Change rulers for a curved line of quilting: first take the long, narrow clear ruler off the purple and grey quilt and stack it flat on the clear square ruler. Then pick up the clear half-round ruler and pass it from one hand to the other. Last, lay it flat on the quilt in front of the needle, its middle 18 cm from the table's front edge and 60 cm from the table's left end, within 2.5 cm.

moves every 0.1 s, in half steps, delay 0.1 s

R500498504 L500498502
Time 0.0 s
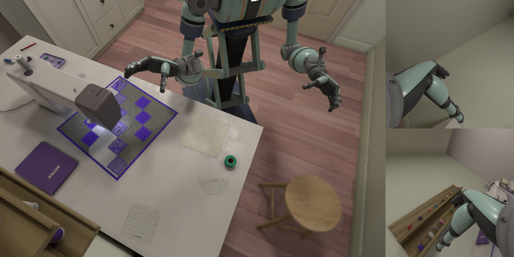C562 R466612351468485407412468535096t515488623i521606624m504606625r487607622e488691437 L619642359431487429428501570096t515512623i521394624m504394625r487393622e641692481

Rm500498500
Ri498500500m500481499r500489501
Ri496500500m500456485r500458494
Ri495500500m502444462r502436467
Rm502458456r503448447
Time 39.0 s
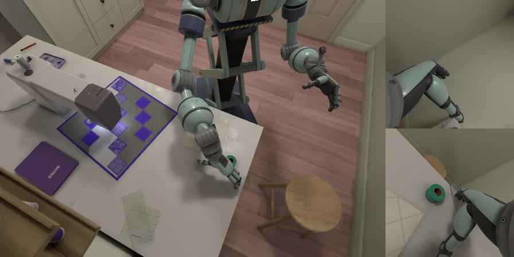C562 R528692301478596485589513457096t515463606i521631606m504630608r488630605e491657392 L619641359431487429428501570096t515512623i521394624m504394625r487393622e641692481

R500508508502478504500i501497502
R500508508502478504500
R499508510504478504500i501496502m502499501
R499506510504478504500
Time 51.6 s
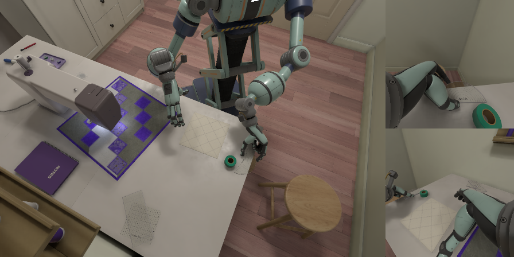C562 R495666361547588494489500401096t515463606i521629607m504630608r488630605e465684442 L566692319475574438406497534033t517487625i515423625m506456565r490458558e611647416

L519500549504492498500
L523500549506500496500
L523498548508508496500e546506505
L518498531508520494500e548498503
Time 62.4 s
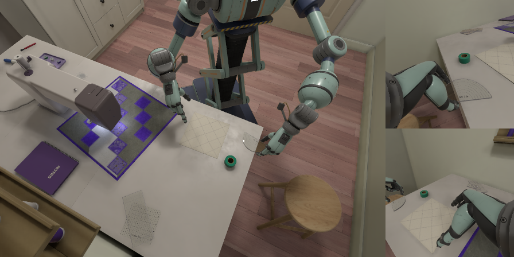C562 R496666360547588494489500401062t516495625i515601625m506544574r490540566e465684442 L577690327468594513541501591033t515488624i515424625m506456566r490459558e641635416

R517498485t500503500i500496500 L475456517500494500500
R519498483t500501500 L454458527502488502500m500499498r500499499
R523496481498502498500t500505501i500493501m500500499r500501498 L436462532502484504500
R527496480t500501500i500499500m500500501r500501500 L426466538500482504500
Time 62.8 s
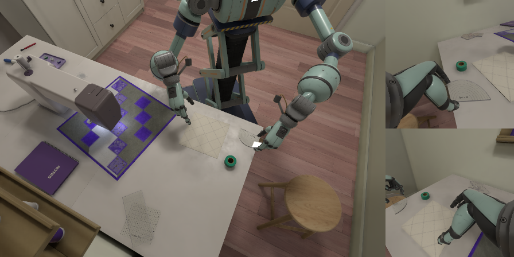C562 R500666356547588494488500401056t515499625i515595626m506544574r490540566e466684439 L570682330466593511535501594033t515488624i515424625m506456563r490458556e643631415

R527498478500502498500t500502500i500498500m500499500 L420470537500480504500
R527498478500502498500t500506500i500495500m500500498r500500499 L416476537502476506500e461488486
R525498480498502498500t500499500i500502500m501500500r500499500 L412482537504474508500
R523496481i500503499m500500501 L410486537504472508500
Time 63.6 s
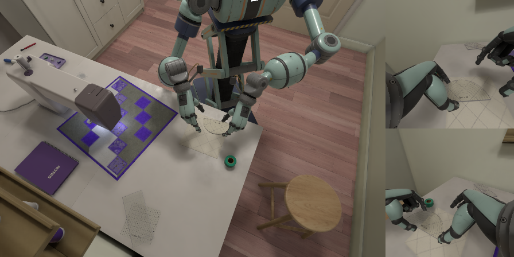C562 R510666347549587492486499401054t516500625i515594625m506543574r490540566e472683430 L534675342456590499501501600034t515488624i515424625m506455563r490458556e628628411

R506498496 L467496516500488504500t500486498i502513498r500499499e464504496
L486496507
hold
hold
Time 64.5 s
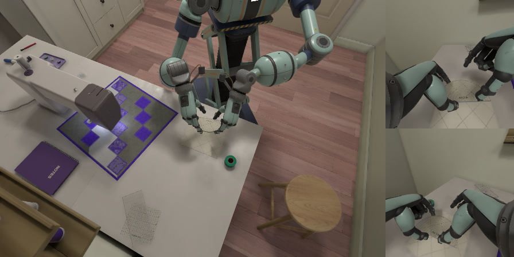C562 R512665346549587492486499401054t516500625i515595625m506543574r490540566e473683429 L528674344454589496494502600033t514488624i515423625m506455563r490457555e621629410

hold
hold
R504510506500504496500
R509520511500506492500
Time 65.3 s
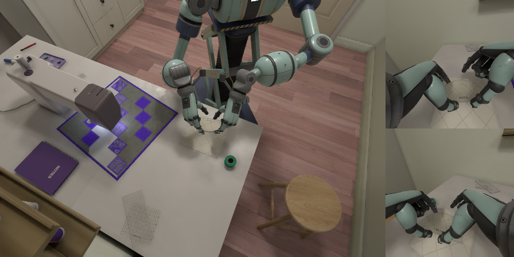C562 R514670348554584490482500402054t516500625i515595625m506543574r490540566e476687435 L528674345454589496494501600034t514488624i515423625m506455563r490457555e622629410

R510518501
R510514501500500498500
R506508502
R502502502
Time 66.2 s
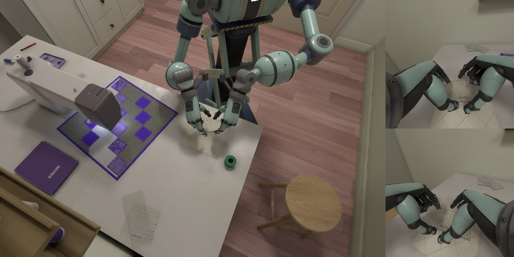C562 R517675348555583490481501402052t516500625i515592625m506543574r490540566e478689438 L528674345454589496494502600034t514488624i515423625m506455563r490457555e622629410

Rt499505500i499494500
Rt499506500i499494500
Rt500506500i500494500
Rt500505500i501500500
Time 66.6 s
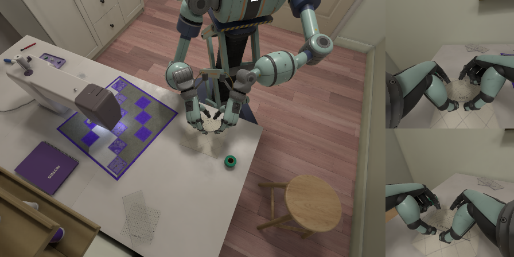C562 R517675348555583490481501402043t515506624i515584625m506543574r490540566e478689438 L528674345454589496494501600034t514488624i515424625m506455563r490457555e622629410

Rt500501500i500499500
Rt500505500i500494500m500500499r500500499 Lt503486499i501513498
Rt500509500i500489500m500500497r500500497
Rt501510500i501488500
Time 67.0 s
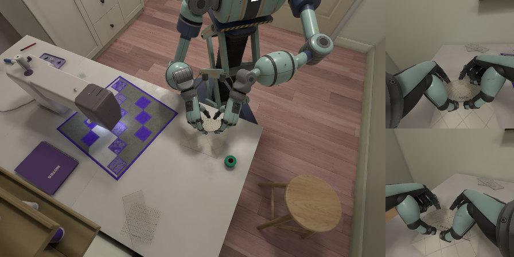C562 R517675348555583490481501402041t515508624i515584625m506543574r490540566e478689438 L528674345454589496494501600034t514488624i515424625m506455563r490457555e622629410

Rt501510500i501488499m500500497r500500497
Rt501510500m500500497r500500497
Rm500500497
Rm500500497r500500497
hold
Rm500500497r500501497
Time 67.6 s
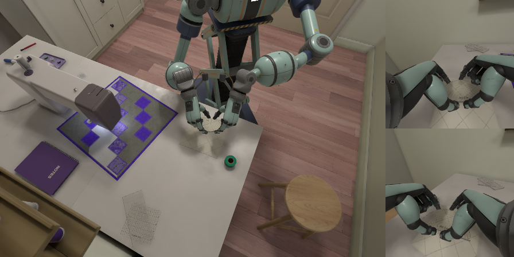C562 R517675348555583490481501402039t515509624i515582625m506543568r490540560e478689438 L528674345454589496494502600034t515489624i515424625m506455563r490457555e622629410

hold
Rm500500497r500501498
hold
Rm500501498r500501498
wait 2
Lt501493500i500506500
Lt500499500i500501500
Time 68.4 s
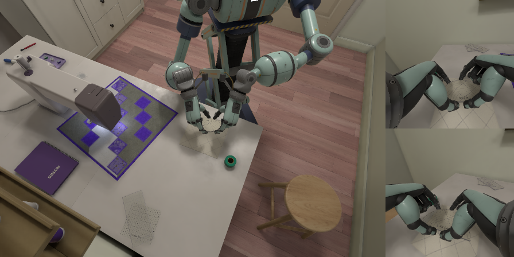C562 R517675348555583490481501402040t515509624i515582625m506544564r490542556e478689438 L528674345454589496494502600034t515489624i515424625m506455563r490457555e622629410

Lt500501500i500499500
hold
Lt501500500i500499500
Lt500501500i500499500
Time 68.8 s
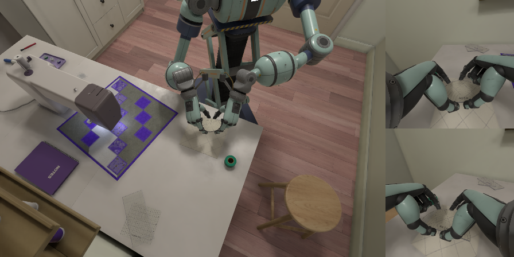C562 R517675348555583490481501402040t515509624i515582625m506544564r490542556e478689438 L528674345454589496494502600037t514491624i515422625m506455563r490457555e622629410

Lt501504500i500495500m500500501r500500501
Lt501507500i500491500m500501505r500502505
Lt501505500m500500506r500503506
Lt500501500i500495500m500500506r500503507
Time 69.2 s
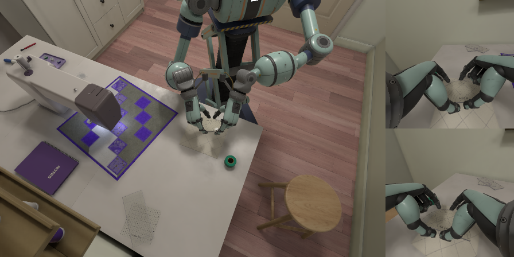C562 R517675348555583490481501402040t515508624i515582625m506544564r490542556e478689438 L528674345454589496494502600045t515496624i515416625m506456566r490458558e622629410

Lt500498500m500500506r500501506
Lm500501505
hold
Lm500500502r500500501
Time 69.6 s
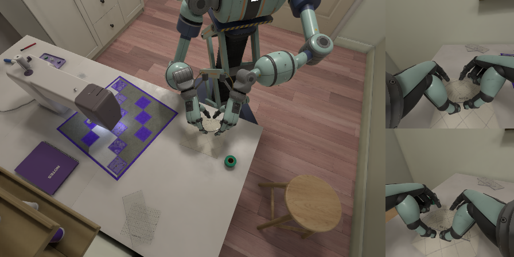C562 R517675348555583490481501402040t515508624i515582625m506544564r490542556e478689438 L528674345454589496494501600045t515495624i515413625m506457573r490460565e622629410

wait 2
L514484503
L530468500
L551456493
R498498504 L565456490
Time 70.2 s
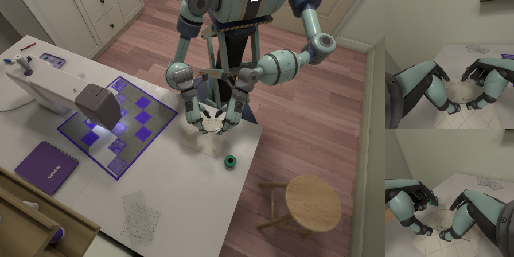C562 R517675348555583490481501402040t515508624i515582625m506544564r490542556e478689438 L531671344454589496493502600045t515495624i515413625m506456574r490460566e625627410

R479500511500506502500 L579458483e556476505
R457502519500510502500 L586462477
R434504530500516500500 L586464475500500498500
R418504537500520500500 L582466477
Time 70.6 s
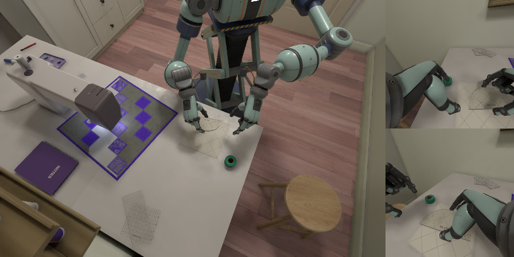C562 R513675349554583488477500403040t515508624i515582625m506544564r490542556e476689440 L546663340454589496493501600045t515495624i515413625m506456574r490460566e637622412

R409506541500522502500 L565472482
R407506538502522502500 L547482489
R405508538502524502500 L522490495
R405508538500524502500
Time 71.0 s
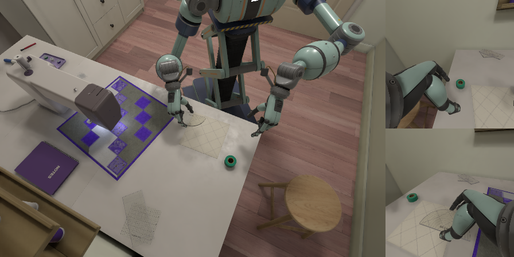C562 R494677357550584480463500407040t515508624i515582625m506544564r490542556e471690452 L561657336455589496494501600045t515495624i515413625m506456574r490460566e646619414

R407506538500522502500 L498498504
R407506538502522500500
R405506540502524502500
R405508538500524502500
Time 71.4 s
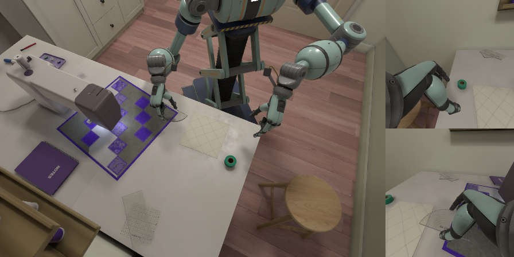C562 R474678364546585473448501415040t515508624i515582625m506544564r490542556e469689463 L562657335455589496493501600045t515495624i515413625m506456574r490460566e647619415

R407508538500522502500
R407508538500522502500
R407506538502524502500
R407508538502524502500
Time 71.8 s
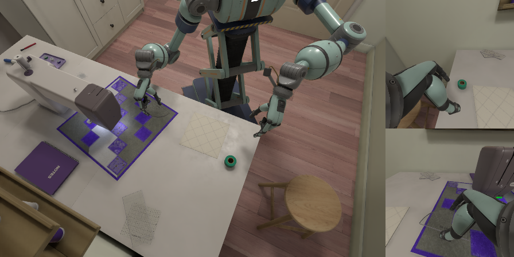C562 R454680372539585466434500425040t515508624i515582625m506544564r490542556e468689471 L562657335455589496493501600045t515495624i515413625m506456574r490460566e647619415

R410510537500522502500
R416514533500522502500
R436524524502516502500
R457534511502510502500
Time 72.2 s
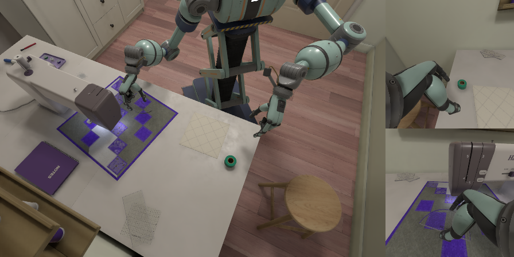C562 R435682379532586460423499437040t515508624i515582625m506544564r490542556e467688476 L562657335455589496493501600045t515495624i515413625m506456574r490460566e647619415

R478536503
R490530499500502500500
R496524498
R498520498
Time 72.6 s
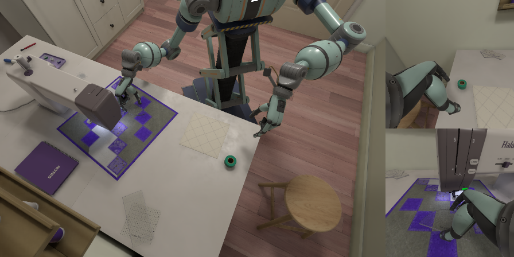C562 R429689380529587460420499440040t515508624i515582625m506544564r490542556e469688478 L562657335455589496493501600045t515495624i515413625m506456574r490460566e647619415

hold
R500508502
hold
hold
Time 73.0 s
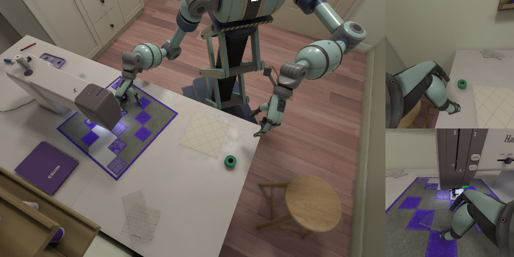C562 R429691380529587459420499440040t516508625i515581625m506544564r490542556e470689478 L562657335455589496493501600045t515495624i515413625m506456574r490460566e647619415

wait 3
L496498502
hold
hold
L500500502
Rt499512499m500501499r500501500
Rt499507500i501495500m500500502r500500502
Rt499499500i500504501m500500506r500498506
Rt499494500i500510500m500497509r500499507
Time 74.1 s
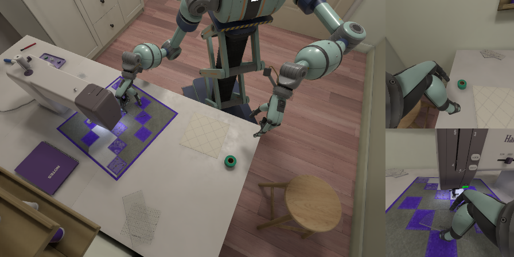C562 R429691380529587459420499440040t516508624i515582625m506545563r490543556e470689478 L561657335455589496493501600045t515495624i515413625m506456574r490460566e646619415

Rt499493500i500511500m500499508r500499506
Rt498492500i499511500m500500505r500499505
Rt497492499i499510499
Rt497492499i499507499
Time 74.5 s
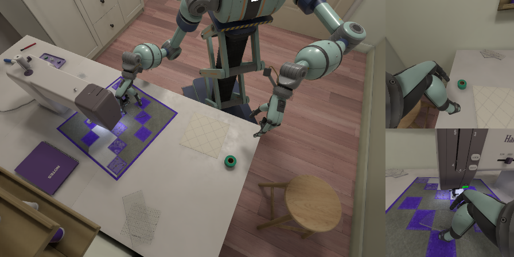C562 R429691379529587459420499440046t517506625i515590626m506543573r490541564e470689478 L561657335455589496493501600045t515495624i515413625m506456574r490460566e646619415

R502504502t496492499m500500501
R502488504t496492499
R501468510t496493499
R501446522t498500500i500499500
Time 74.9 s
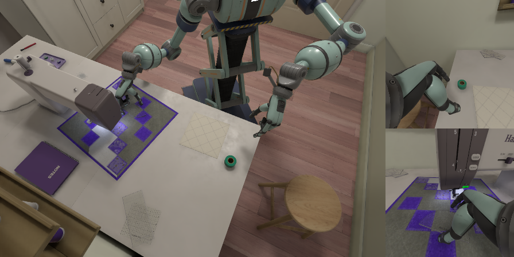C562 R429691380529587460420500440056t515499624i515596625m506544574r490540566e469689478 L561657335455589496493501600045t515495624i515413625m506456574r490460566e646619415

R500436538t501509501i501493501m500500499r500500499
R497430556t501504501i500497501m500500499r500500501
R496428568t502504501i501496501r500500501
R496428570t501499500i500500499m500500501r500500501
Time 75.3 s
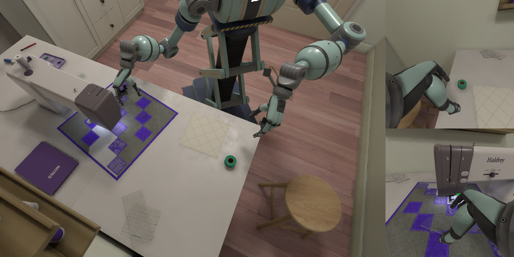C562 R429678386529587460419499441050t514502624i515592626m506544574r490540565e465686480 L561657335455589496493501600045t515495624i515413625m506456574r490460566e646619415

R496434566m500500501
R497448552i500501500
R498462538i500501500
R499480522
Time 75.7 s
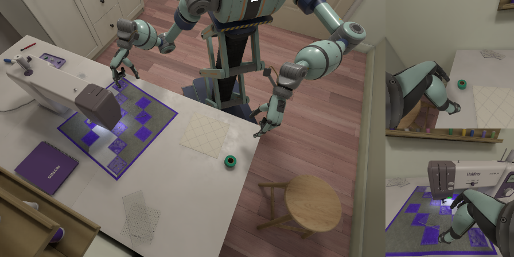C562 R428665399529587459420499441051t515502625i515592625m506544574r490540566e461683484 L561657335455589496493501600045t515495624i515413625m506456574r490460566e646619415

hold
hold
R498500502
hold
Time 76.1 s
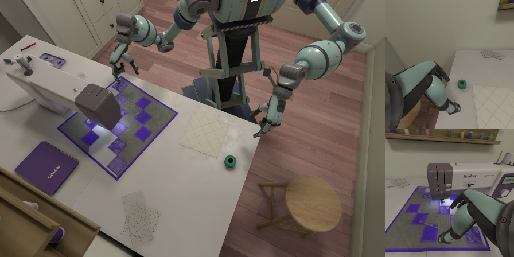C562 R428662402529587460420499441051t515501625i515592625m506544574r490540566e461682485 L561657335455589496493501600045t515495624i515413625m506456574r490460566e646619415

hold
hold
hold
hold
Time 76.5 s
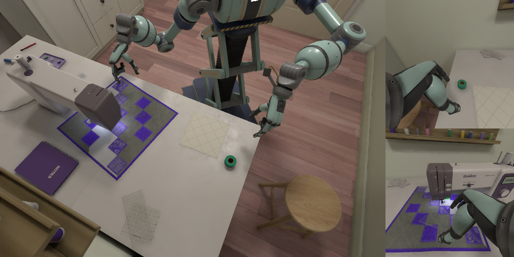C562 R428662402529587460420499441052t515501625i515592625m506544574r490540566e460682485 L561657335455589496493501600045t515495624i515413625m506456574r490460566e646619415

hold
hold
hold
hold
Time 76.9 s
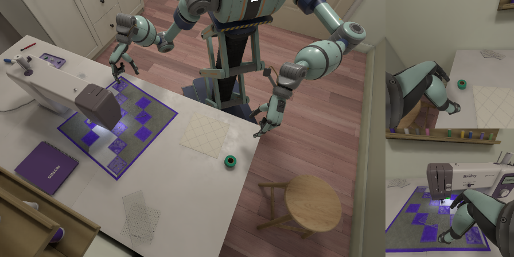C562 R428662402529587460420499441052t515501625i515592625m506544574r490540566e460682485 L561657335455589496493501600045t515495624i515413625m506456574r490460566e646619415

done
